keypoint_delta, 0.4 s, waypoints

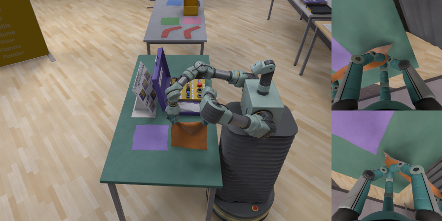R 9 1142 1195, 0 100 0, 100 0 -8, 0, tips 0 0 146, 14 7 139, 0 9 147. L 219 1143 1175, 0 100 0, 100 1 -9, 0, tips 0 0 146, 13 -5 139, -1 -9 147. Base. Camera 1354, -2 66 75, 100 4 0

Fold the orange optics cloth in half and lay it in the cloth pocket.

R499459527472500501530500498t500528479i485492491m533472463 L498459529529500498472500502t500472478i485506492m533528464 B500500500
